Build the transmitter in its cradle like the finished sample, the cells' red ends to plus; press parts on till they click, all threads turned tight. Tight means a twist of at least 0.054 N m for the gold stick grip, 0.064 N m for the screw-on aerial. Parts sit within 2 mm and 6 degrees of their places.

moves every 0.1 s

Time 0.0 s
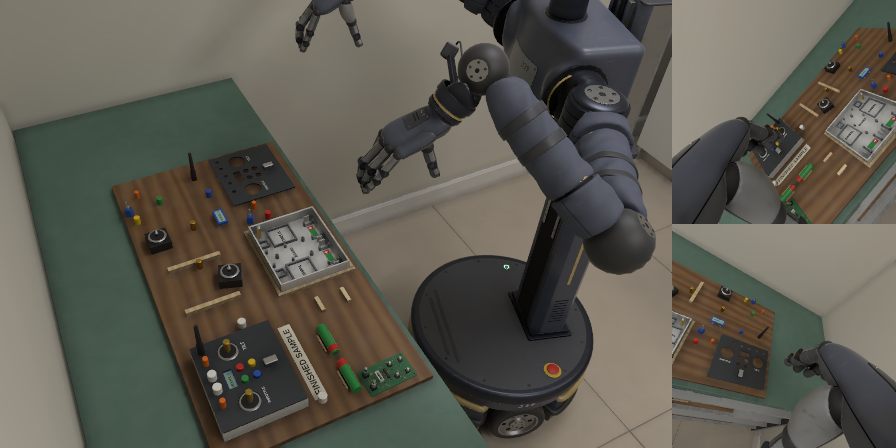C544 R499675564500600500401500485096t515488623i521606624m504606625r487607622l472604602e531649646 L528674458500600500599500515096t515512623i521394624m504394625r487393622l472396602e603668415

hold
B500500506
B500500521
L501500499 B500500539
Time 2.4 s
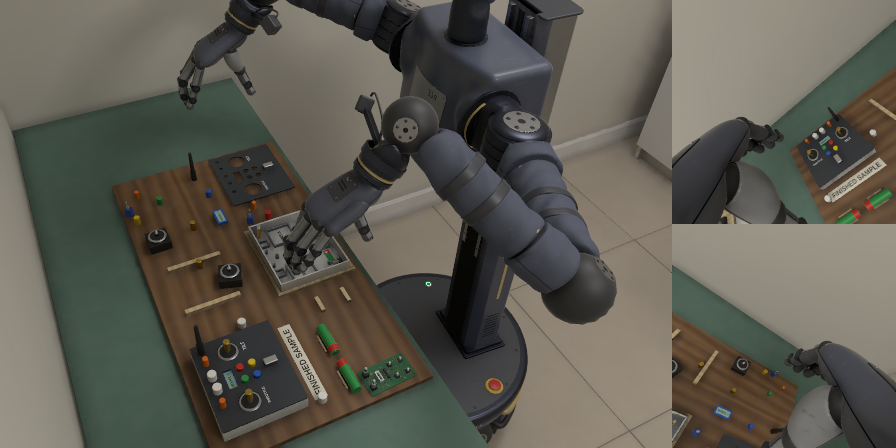C544 R448675514500600500407500462096t515488623i521606624m504606625r487607622l472604602e460649601 L502674417500600500592500538096t515512623i521394624m504394625r487393622l472396602e583668393

R503499500 B499500532
R500500497 L501500498 B500500533
R499501497 B500500520
R499500501 L499500501
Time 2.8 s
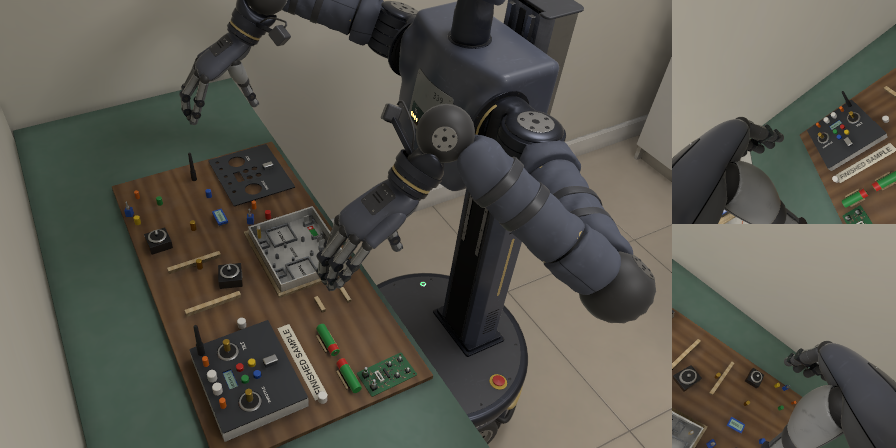C544 R450675503500600501411500455096t515488623i521606624m504606625r487607622l472604602e455649591 L512674411500600500589500545096t515512623i521394624m504394625r487393622l472396602e596668394

hold
L499499503
hold
hold
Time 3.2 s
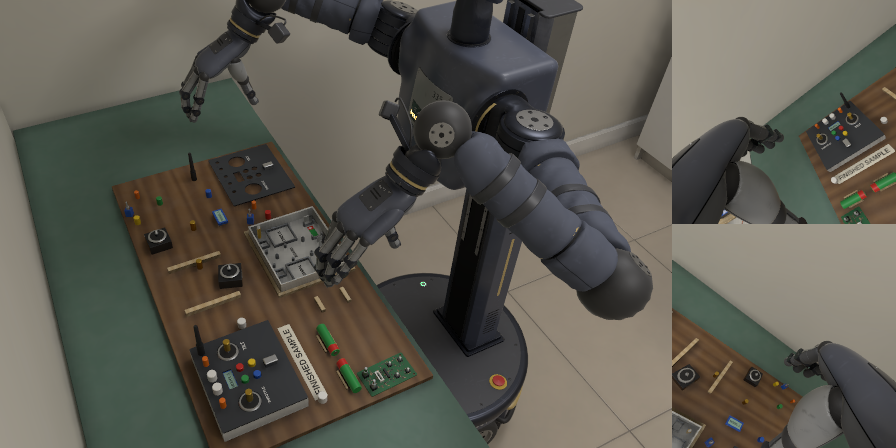C544 R450674505500600500411500455096t515488623i521606624m504606625r487607622l472604602e456649592 L511674412500600500589500545096t515512623i521394624m504394625r487393622l472396602e595668394

hold
hold
hold
hold
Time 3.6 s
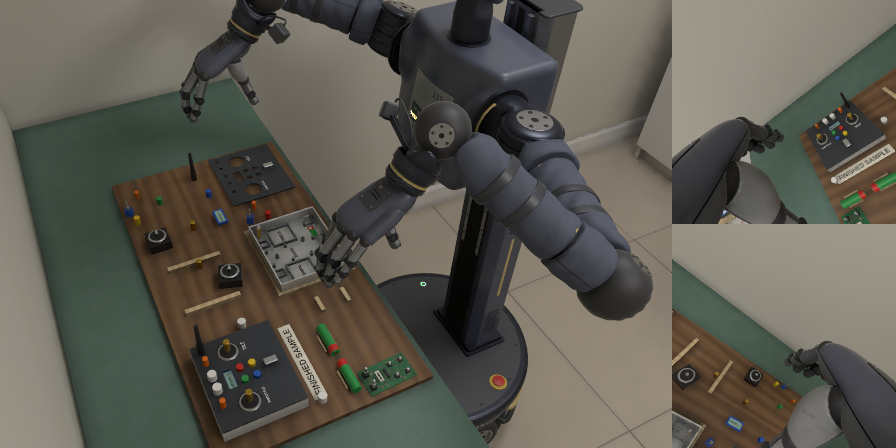C544 R450675505500600500411500455096t515488623i521606624m504606625r487607622l472604602e456649592 L511674412500600500589500545096t515512623i521394624m504394625r487393622l472396602e595668394

hold
hold
Li501500500r500513502l500503502
Li502500500m501500500r500546492l502524507
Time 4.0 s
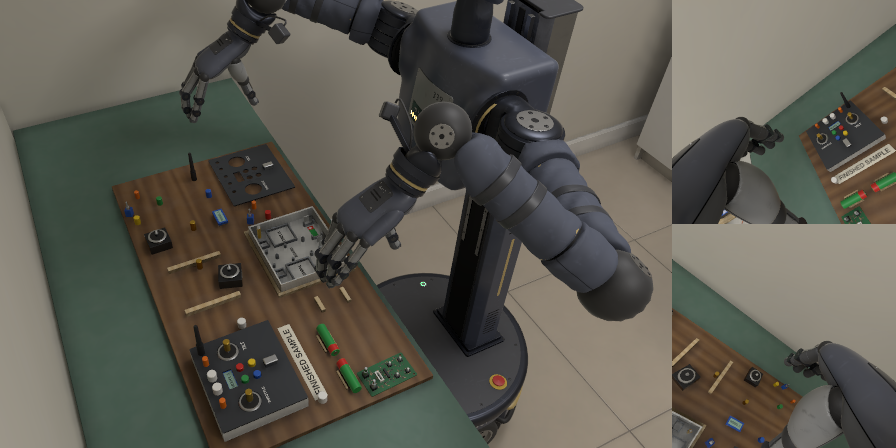C544 R450675505500600500411500455096t515488623i521606624m504606625r487607622l472604602e456649592 L511674412500600500589500545096t515512623i522394624m504394625r487401623l472398603e595668394

Lm502500500r502561468l506556494
Li502500500r503550450l507561465
Lr502522454l505538452
Lr501505475l501510466
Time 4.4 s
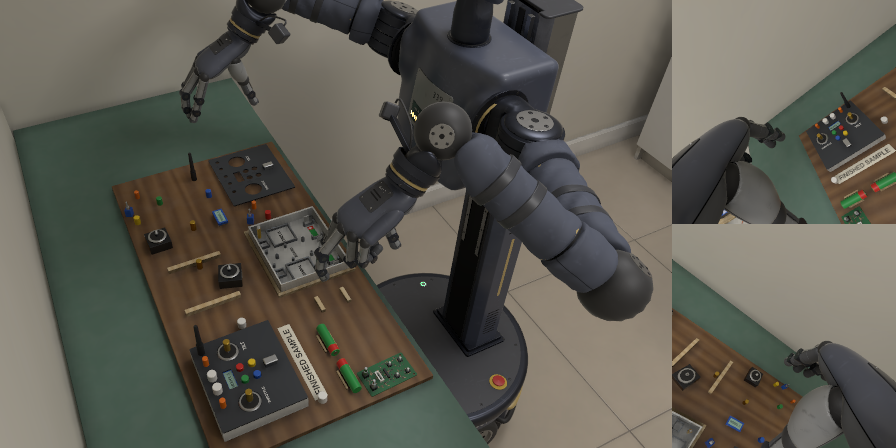C544 R450675505500600500411500455096t515488623i521606624m504606625r487607622l472604602e456649592 L511674412500600500589500545096t515512623i524395624m506394625r490460572l479462568e595668394

Lr500500491l500500488
Lt500499501i500503501m500502500r500500497l500500495
L499508503t500490501i500513501m500510500
L497519506t500489501i500515501m500512500
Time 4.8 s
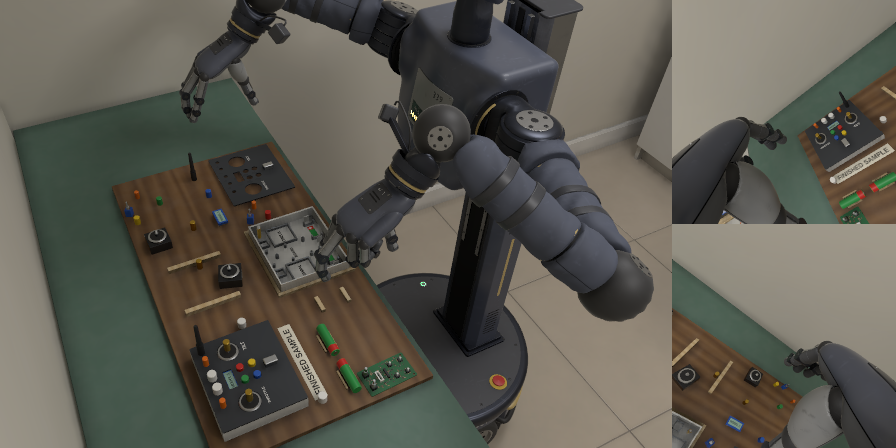C544 R450675505500600500411500455096t515488623i521606624m504606625r487607622l472604602e456649592 L511675413500600500589500545096t515509624i524399626m506397625r490460567l478461560e595669394

L494532510t500485501i500512500m500512500
L491544513t500487500i500510499m500512500
L490551516t500487500i500511500m500512500
L490552517t500487500i500512500m500512500
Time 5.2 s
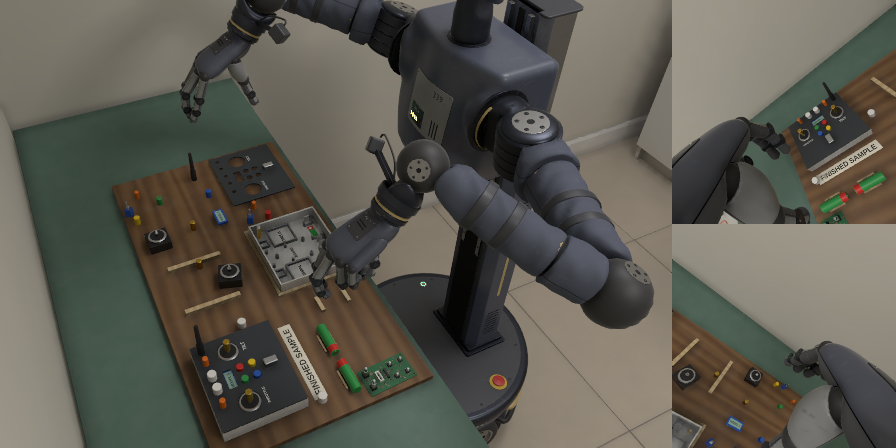C544 R450674505500600500411500455096t515488623i521606624m504606625r487607622l472604602e456649592 L507696419500600500589500545059t515490624i524418625m506415625r490460566l478461560e597673394

L490553516t500488500i500512500m500512500
L490553516t500490500i500510500m500512500
L490552517t500492500i500505500m500505500
L490552517t500498500i500503500m500505500e485514500
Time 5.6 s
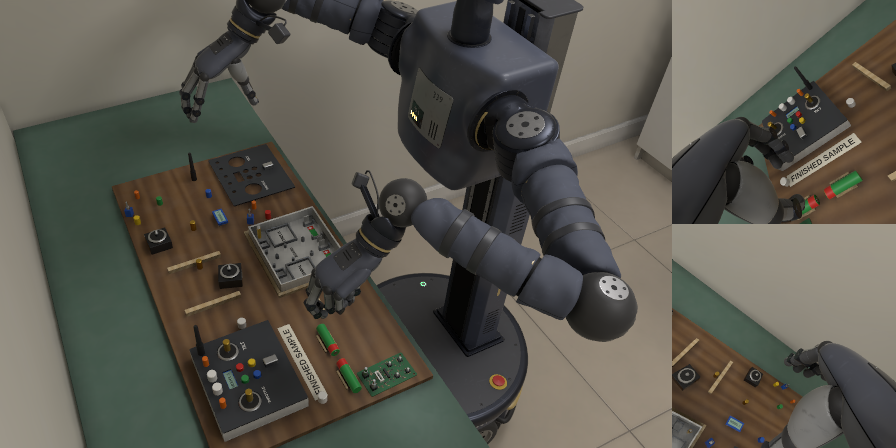C544 R450674505500600500411500455096t515488623i521606624m504606625r487607622l472604602e456649592 L502719426500600500589500545036t515479624i524428625m506426625r490460566l478461560e594680394

L491548515t500497500e487516500
L493541512t500496499i500504499m500504499r500500499e489518501
L496532508t499500500i500501500m501501500e492512501
L498523503t499500500e496507501
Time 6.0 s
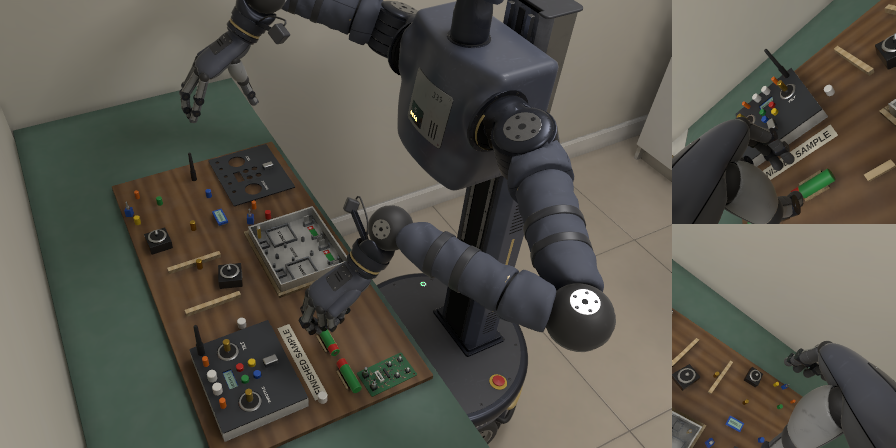C544 R450675505500600500411500455096t515488623i521606624m504606625r487607622l472604602e456649592 L499736430500600500589500545031t515477624i524431625m506430625r490460566l478461560e588686394

L499513500t500501500e499505501
Li500499500
hold
hold
hold
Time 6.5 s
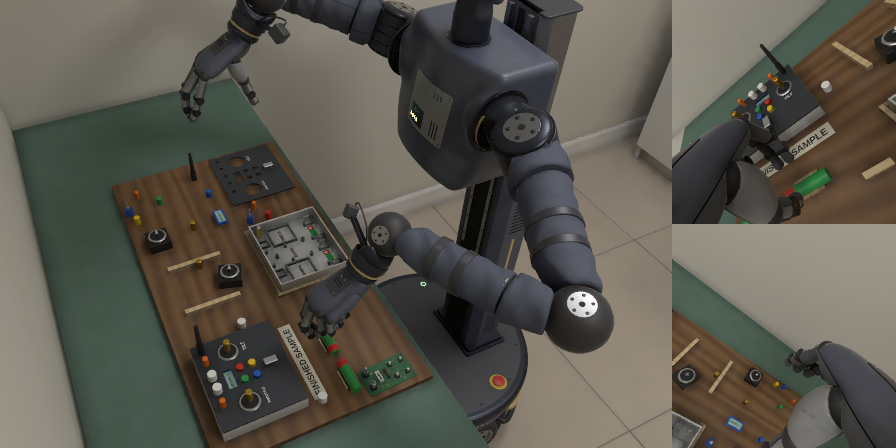C544 R450674505500600500411500455096t515488623i521606624m504606625r487607622l472604602e456649592 L499738430500600500589500545032t515477624i524430625m507429625r490460566l478461559e588687395

hold
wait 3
L501512501
L501524501
L501526501
